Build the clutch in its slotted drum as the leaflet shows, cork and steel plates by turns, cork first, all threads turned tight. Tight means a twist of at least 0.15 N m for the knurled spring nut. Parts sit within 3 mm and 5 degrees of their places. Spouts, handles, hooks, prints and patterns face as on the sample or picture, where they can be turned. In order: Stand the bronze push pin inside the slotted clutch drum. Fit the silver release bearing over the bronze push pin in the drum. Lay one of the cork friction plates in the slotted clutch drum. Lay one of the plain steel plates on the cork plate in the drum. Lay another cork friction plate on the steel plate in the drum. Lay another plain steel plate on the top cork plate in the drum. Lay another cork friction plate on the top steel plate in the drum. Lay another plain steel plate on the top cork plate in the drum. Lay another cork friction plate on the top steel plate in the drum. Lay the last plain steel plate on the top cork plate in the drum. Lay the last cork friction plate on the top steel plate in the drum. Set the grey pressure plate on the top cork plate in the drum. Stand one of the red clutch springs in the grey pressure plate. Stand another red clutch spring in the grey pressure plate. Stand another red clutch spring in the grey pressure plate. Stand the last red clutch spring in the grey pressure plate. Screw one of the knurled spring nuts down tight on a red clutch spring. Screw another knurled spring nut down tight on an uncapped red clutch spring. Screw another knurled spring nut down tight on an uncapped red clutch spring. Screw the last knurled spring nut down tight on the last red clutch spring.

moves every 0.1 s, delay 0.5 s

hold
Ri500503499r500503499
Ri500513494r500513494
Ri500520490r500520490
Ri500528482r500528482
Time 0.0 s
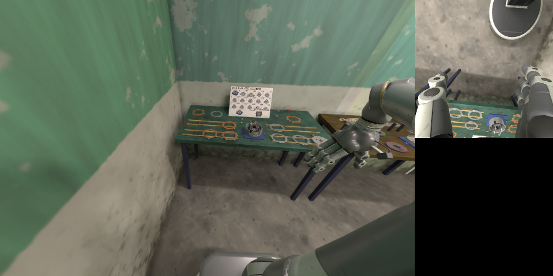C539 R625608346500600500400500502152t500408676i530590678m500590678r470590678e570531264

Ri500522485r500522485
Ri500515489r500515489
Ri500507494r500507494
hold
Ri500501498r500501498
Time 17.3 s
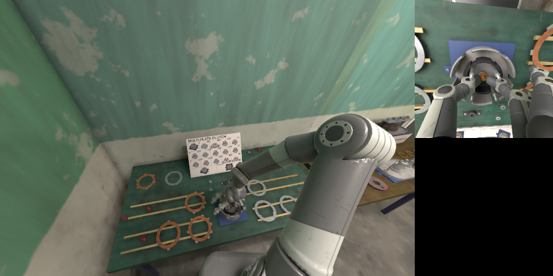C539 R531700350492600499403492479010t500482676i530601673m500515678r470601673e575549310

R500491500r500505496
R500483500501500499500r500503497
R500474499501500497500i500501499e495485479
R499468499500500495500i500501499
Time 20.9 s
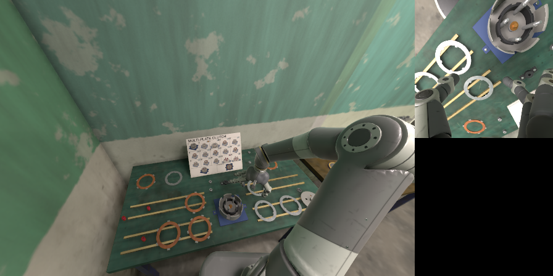C539 R564684366499600500418499557093t500435676i530622659m500551678r470621660e578544299

R537508506500524499500t500512490m500498499
R536507507500524499500t500512486m500498500
R536507506500523500500t500511485
R537507506500523500500t500511490
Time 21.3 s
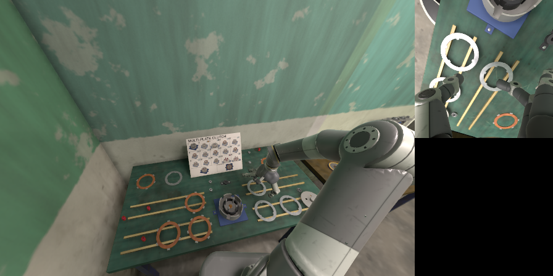C539 R580687370500600500444500583066t500445676i530622659m500534662r470621660e583548301

R537508506500523499500t500506499i500501499m500492497r500502498
R536508507501523499500t500496504i500502498m500499500r500504497
R536508506501524499500t500498499m500501500e513514505
R537508506500524499500t500500497i500503497
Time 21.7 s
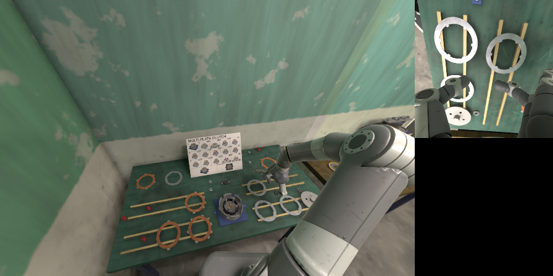C539 R596691373499600500477500597047t500460666i530622659m500530660r470621660e587552303

R537508506500523500500t500503497
R536508506500523500500t500503499
R537507506501524499500t500503499
R536507507501523499500t500502500i500505496
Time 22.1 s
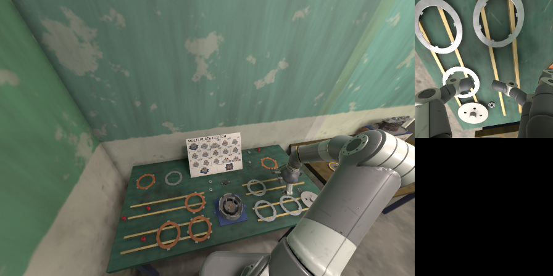C539 R612694376500600500513500599038t500465661i530621660m500526659r470622660e592557306

R534507507500522499500
R532507506500521500500t500501500
R527506504500517500500i500501499
R521505503501513499500
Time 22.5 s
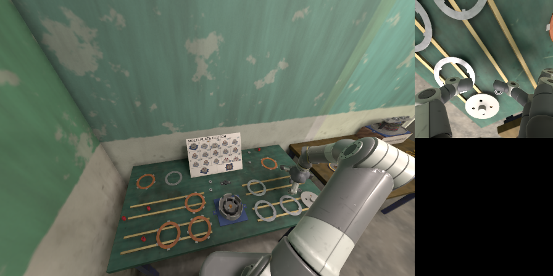C539 R631698379500600500553500585038t500467658i530621661m500529660r470625657e598567310

R514503502501509499500
R508501502500505499500
R504500501500502499500
R501500500
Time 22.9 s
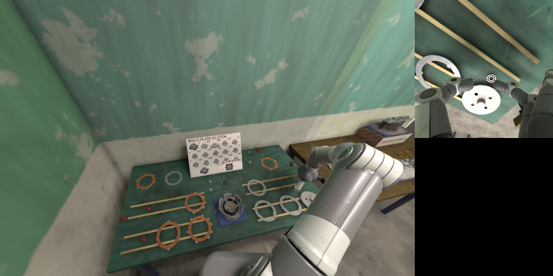C539 R645701381499600500576501565037t500468658i530625657m500529660r470625657e602575314

hold
R500500500500500500500
R500500500
hold
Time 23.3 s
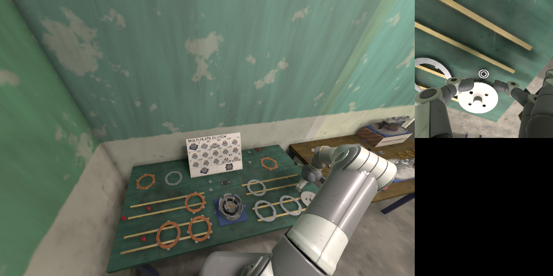C539 R649702382500600500582500557037t500468658i530625657m500529660r470625657e603578315

hold
R500507500
R500514500
R500520500
R500521500
R500518499
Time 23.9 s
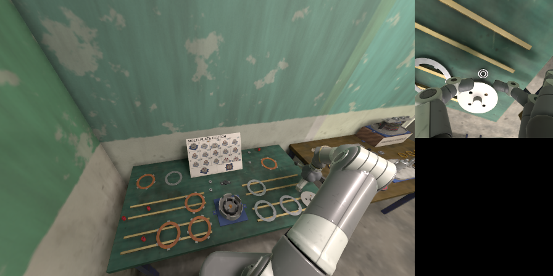C539 R649702382500600500582500557037t500468658i530625657m500529660r470625657e603578315

R500513500
R499509500
R499506500
hold
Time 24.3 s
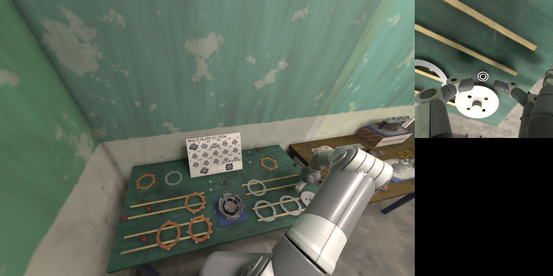C539 R649708382500600500582500557037t500468658i530625657m500529660r470625657e604581316

hold
Rt500505500m500496500
hold
hold
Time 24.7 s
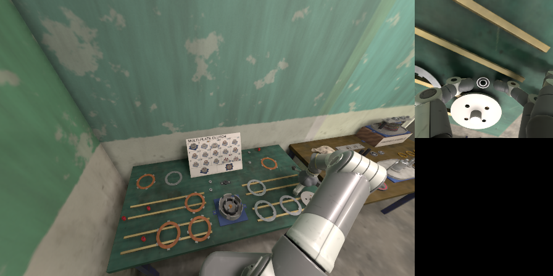C539 R649714382500600500582500557037t500468658i530625657m500529660r470625657e605585318

Rt500503500m500496500
Rm500496501
Rt500503501m500496501
Rm500496501
Rt500504500m500495500
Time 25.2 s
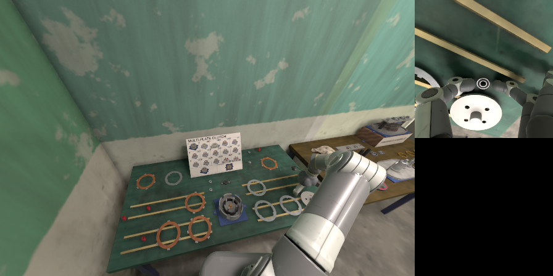C539 R649714382500600500582500557031t500472658i530625657m500526659r470625657e605585318

Rt500504500m500495500
Rt500500499i500499501m500498499r500499501
Rt500501499i500495504m500496498r500494505
R500502500i500493506r500493506
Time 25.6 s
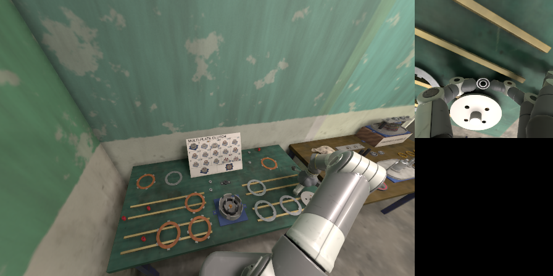C539 R649714382500600500582500557025t500474658i530625657m500522660r470625657e605585318

Rt500503499i500493506m500495498r500493506
Ri500492506r500492506
R499499499
R498496499i500492506r500492506e502498496
R497494499t500503499i500492505r500492506
R496492499t500503499i500492505m500496499r500492505
